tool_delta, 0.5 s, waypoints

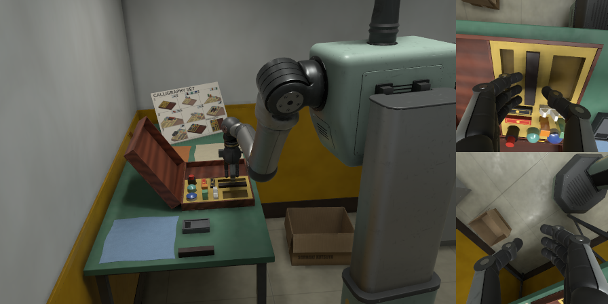R 506 701 1381, 0 100 0, -46 0 -89, 30, tips 0 -25 145, 23 23 147, 0 23 146, -23 23 146. L -12 780 1413, -1 100 5, 5 5 -100, 33, tips 0 26 145, 23 -24 147, 0 -25 146, -23 -24 146. Base. Camera 858, -2 42 91, 100 4 0

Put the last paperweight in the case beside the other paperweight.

R500500500500500500499t500500500i500500499m500500500r500499499 L454682484500501498501t500500500i500500500m500501500r500501500
